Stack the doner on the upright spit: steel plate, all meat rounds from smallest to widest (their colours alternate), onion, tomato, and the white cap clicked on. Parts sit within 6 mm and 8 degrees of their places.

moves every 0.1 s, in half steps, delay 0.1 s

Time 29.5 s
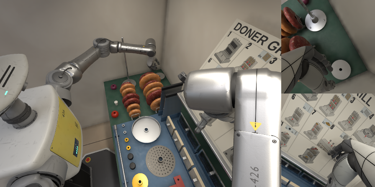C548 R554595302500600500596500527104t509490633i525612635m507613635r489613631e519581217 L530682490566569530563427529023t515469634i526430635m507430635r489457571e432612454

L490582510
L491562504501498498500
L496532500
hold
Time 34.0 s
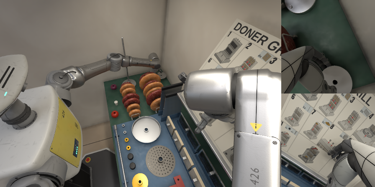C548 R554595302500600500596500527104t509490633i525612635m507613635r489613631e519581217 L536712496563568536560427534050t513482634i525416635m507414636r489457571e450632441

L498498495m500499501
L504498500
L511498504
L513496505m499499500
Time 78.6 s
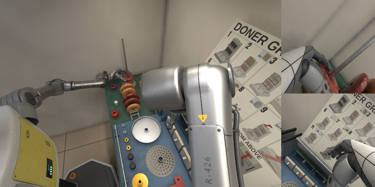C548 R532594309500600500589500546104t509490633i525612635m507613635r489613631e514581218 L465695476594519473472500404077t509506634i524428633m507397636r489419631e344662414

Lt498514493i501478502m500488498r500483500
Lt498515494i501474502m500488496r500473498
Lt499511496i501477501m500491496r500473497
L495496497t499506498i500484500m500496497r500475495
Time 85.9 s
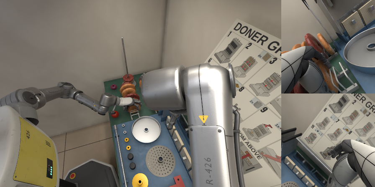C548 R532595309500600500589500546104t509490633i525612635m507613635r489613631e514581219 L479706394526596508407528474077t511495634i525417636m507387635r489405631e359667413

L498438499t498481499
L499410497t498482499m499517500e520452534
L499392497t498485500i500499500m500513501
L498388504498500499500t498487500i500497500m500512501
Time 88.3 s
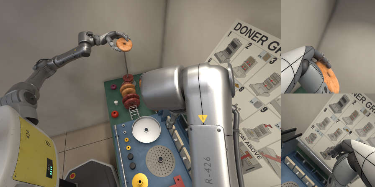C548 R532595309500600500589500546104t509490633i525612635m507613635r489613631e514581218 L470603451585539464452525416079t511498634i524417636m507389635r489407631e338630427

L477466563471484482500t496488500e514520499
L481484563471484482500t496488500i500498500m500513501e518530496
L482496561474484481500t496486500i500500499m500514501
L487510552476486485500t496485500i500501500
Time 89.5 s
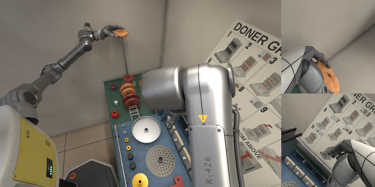C548 R532595309500600500589500546104t509490633i525612635m507613635r489613631e514581218 L464597476596506473473500404080t511498634i524416635m507389635r489407631e344642425

L498496495t495486500m501514501
Lt495484500i500501500
L498496495t496483500i500502500
Lt496483500
Lt495484500
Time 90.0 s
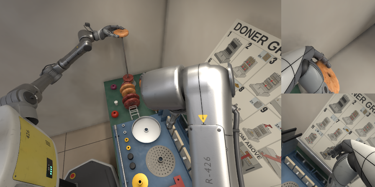C548 R532595309500600500589500546104t509490633i525612635m507613635r489613631e514581218 L464597475596506473473500404079t511498634i524417635m508388635r489407631e344642425

Lt495485500m500513501
L500500496t495486500i500499500
L502506492t495486500
L502514492501498498500t495487500
L501520494t495486500m500514500
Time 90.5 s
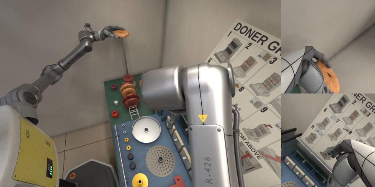C548 R532594309500600500589500546104t509490633i525612635m507613635r489613631e514581218 L464599475596506473473500404080t511498634i524416635m508388635r489407631e344643425

L500526496500500500500t495485500
L500528496t495485500
L499540497t495485500
L499562497501500503500t495485500m500513501
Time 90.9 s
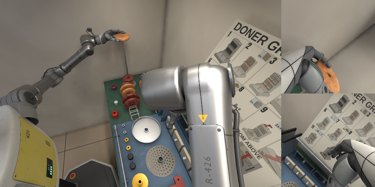C548 R532594309500600500589500546104t509490633i525612635m507613635r489613631e514581218 L465605475596506473473500404080t511498634i524416635m508389635r489407631e344647423

L499582497502500505500t495486500m500512501
L499594497502500505500t495486500
L499602497502500505500t495486500m500514501
L499602497502500505500t495486500e492534477
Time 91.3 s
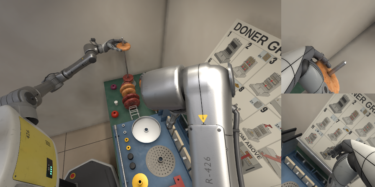C548 R532595309500600500589500546104t509490633i525612635m507613635r489613631e514581218 L465625475596509473473500404080t511498634i524416635m508388635r489407631e342655418

L500600496502500505500t495486500e494530478
L500600496502500505500t495486500e497528480
L500602496502500505500t495486500e499526481
L499600497502500505500t495486500
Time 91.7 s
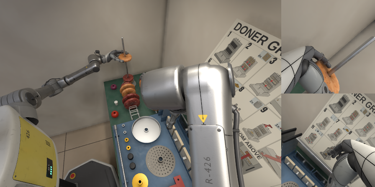C548 R532595309500600500589500546104t509490633i525612635m507613635r489613631e514581218 L465648475595513473473500404080t511498634i524416635m508389635r489407631e340662413

L499600497502500505500t495486500
L499600497502500505500t495486500
L499596497502500505500t495486500
L499590497502500505500t495486500
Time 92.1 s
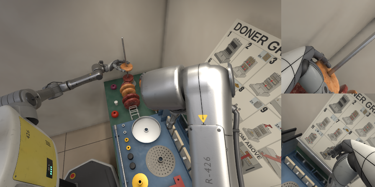C548 R532595309500600500589500546104t509490633i525612635m507613635r489613631e514581218 L465671475595517473473500404080t511498634i524416635m508389635r489407631e340666410

L499576497t495486500
L499558497t495486500
L499540497t497493500m500507501
L499522497t500499500m500500501
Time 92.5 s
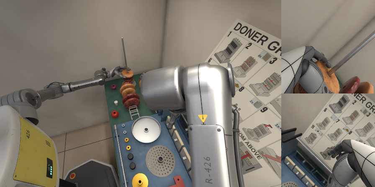C548 R532595309500600500589500546104t509490633i525612635m507613635r489613631e514581218 L465687475595519473473500404080t511498634i524416635m508389635r489407631e341666410

L498508499t500501500i500499500m500499500r500499500
L499504497
L499504497t500501500i500498500m500500499r500498500
L499506497i500498500m500499500r500498500
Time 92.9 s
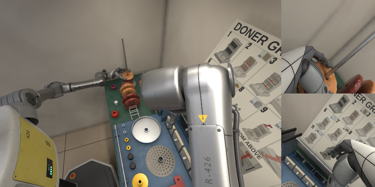C548 R532594309500600500589500546104t509490633i525612635m507613635r489613631e514581218 L465690475595519473473500404082t510500633i524415635m508387635r488406631e342666411

Lt499505500i500494500m500495498r500493500
L499500497t499507500i500488500m500492496r500488499
Lt499509500i500482500m499490494r500481499
Lt499509498i500481500m499490493r500475496
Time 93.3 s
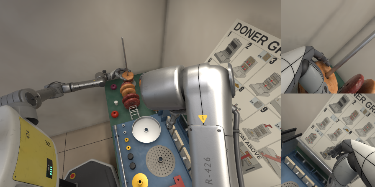C548 R532594309500600500589500546104t509490633i525612635m507613635r489613631e514581219 L465691475595519473473500404096t509506633i524406636m508381632r489399631e342666411

Lt499509496i500479496m499490492r500477494
Lt499510495i500483494m500490492r500480491
Lt499507496r500496497
L488494498m500497498r500504500
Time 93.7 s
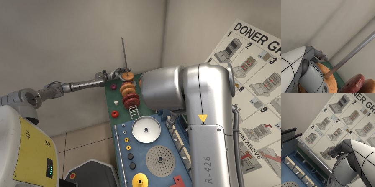C548 R532595309500600500589500546104t509490633i525612635m507613635r489613631e514581219 L465691475594519473473500404104t508517629i525382631m507369623r489370624e342666411

L469488503t500501499m500501501r500508503
L449474497502500501500m500504503r500505502
L436458479505502503500m500507505
L441454463512506507500t500499500m500509507
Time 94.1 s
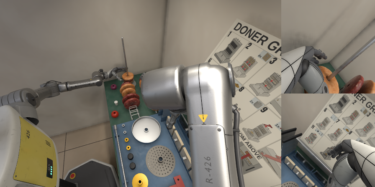C548 R532595309500600500589500546104t509490633i525612635m507613635r489613631e514581219 L457687475594520474473501404104t508519628i525379630m507369623r489377626e336663411

L462464454522512514500t500498501i500502501m500500499
L480476453527516517500t500489503i500507502m500500498
L490484456529516518500t500501500i501500500m500502501
L493486459529516518500t500502499i500498499m500503503
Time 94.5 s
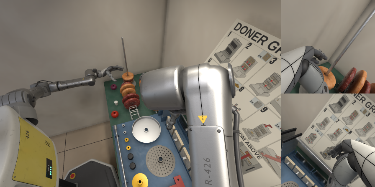C548 R532594309500600500589500546104t509490633i525612635m507613635r489613631e514581218 L449681466589535471464513407104t508514630i525383631m507373625r489378627e324659408

L494486462529516518500
L495486463528516520500m500503503
L499488465528516520500t500493502i500504501m500501500
L503488470529516518500t500501500i501500500m500500501
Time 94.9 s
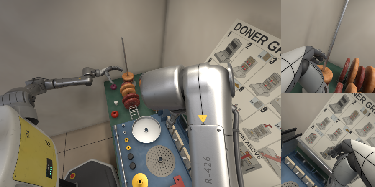C548 R532594309500600500589500546104t509490633i525612635m507613635r489613631e514581219 L448680458579554471451526417104t508518628i525379630m507377629r489378627e319653409

L507490472529516518500t499500500i500499500m499500500
L509490475529516518500t499496501i500501501m500502501
L512490479529516518500t500502499i500499500m500502501
L516492484528514520500
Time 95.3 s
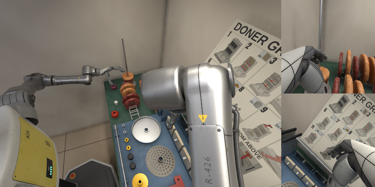C548 R532595309500600500589500546104t509490633i525612635m507613635r489613631e514581219 L449679453567570476438535430104t508515629i525380631m506378629r489378627e318646413

L520494484528514520500
L521494487529516518500
L521494487529516518500
L522492489528514520500
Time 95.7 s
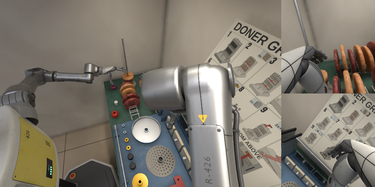C548 R532595309500600500589500546104t509490633i525612635m507613635r489613631e514581219 L453679451554583486426539446104t508518628i525379630m507378630r489378627e322639418

L522492489528514520500
L520492488529516518500e536462527
L518492487529516518500e532460525
L515492490525512516500
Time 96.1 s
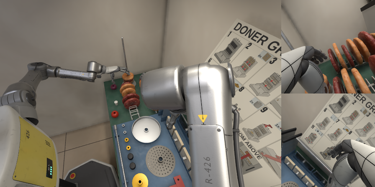C548 R532594309500600500589500546104t509490633i525612635m507613635r489613631e514581219 L457678449540592500415537463104t508519628i525379630m507378630r489378627e328632424

L514492492520510513500
L508492493513508509500
L502494496506504506500
hold
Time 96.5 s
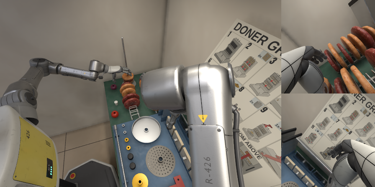C548 R532595309500600500589500546104t509490633i525612635m507613635r489613631e514581219 L459678449532594509409533474104t508519628i525379630m507378630r489378627e333626427

hold
hold
L504526497
L508556498
L509574500501500498500
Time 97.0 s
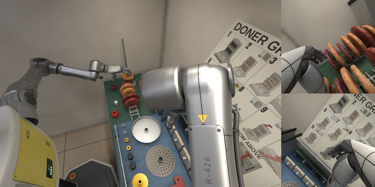C548 R532594309500600500589500546104t509490633i525612635m507613635r489613631e514581219 L460680449532594509409533474104t508519628i525379630m507378630r489378627e334627427

L511578501
L509576500
L507568499
L505554498
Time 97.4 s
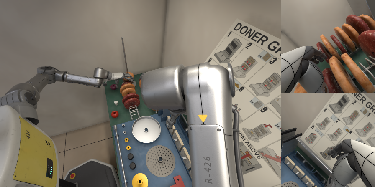C548 R532595309500600500589500546104t509490633i525612635m507613635r489613631e514581219 L462697449532594509409534474104t508519628i525379630m507378630r489378627e337642423

L505538498
L503518499
L499504497500500500500
hold
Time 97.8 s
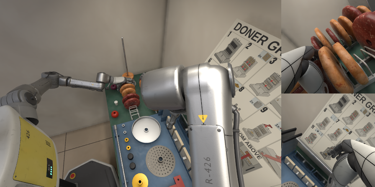C548 R532595309500600500589500546104t509490633i525612635m507613635r489613631e514581219 L463706450532594509409534474104t508519628i525379630m507378630r489378627e340649421

Lt500499501i500502501m500501501r500503501
Lt500495503i500506503m500505503r500506503
Lt501492505i500509505m500508505r500509505
Lt501490505i500511504m500511504r500511504
Lt501489503i500512502m500511502r500511502
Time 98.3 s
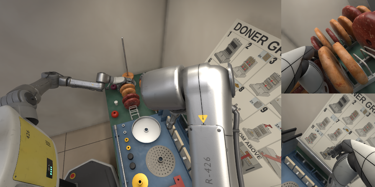C548 R532595309500600500589500546104t509490633i525612635m507613635r489613631e514581219 L463706449532594509409534474104t508515630i525384633m507383633r489383629e340649421

Lt501494502i500511501m500499500r500511500
Lt500501500i500505500r500504500
Li500501500m500499500r500502500
Lt500494501i500504501m500504501
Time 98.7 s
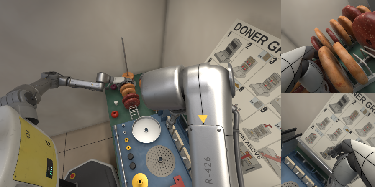C548 R532595309500600500589500546104t509490633i525612635m507613635r489613631e514581219 L463706449532594509409534474103t509510633i525397635m507384634r489396631e340649421

Lt500483503i499509501m500507501
Lt500476503i499512501m500508501
Lt500482502m500509501
Lt499481503i500509500m500516502r500503500
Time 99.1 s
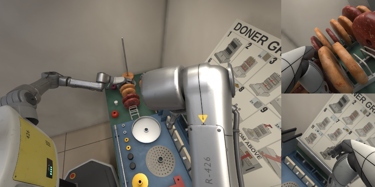C548 R532595309500600500589500546104t509490633i525612635m507613635r489613631e514581219 L463706450532594509409534474091t510503634i524407636m507383634r489396631e340649421

Lt499484502i500507499m500519501r500506500
Lt499483501i500506499r500506500
L500492500t499483501m500519501r500505500
L501468498t499483501
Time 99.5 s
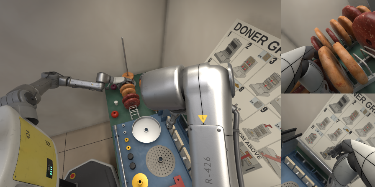C548 R532595309500600500589500546104t509490633i525612635m507613635r489613631e514581219 L463706450532594509409534474085t510501635i524415636m507384634r489401631e340649421

L499438497t499483501
L497410496t499483501
L497394496t499482501i500502500m500520502r500502500
L497388496498500499500t499482501
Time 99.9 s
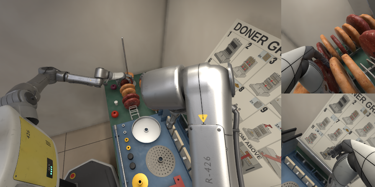C548 R532594309500600500589500546104t509490633i525612635m507613635r489613631e514581219 L463692450532594509410534474084t510501635i524416635m507385634r489403631e338641424

L499390497495500497500t499482501m500519501
L501394494487496491500t499481501
L500402491478492486500t498481501
L500408491473488483500t498481501
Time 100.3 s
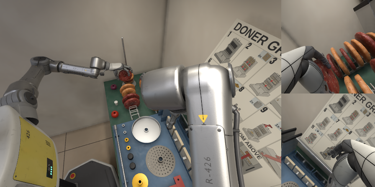C548 R532595309500600500589500546104t509490633i525612635m507613635r489613631e514581219 L464669449537593503412536470083t510501634i524418635m507386635r489405631e336624428

L501412494472488480500t498481501
L502414492472488480500t498481501e491472500
L499416493472488480500t498482501e488474498
L500416496472488480500t498482501
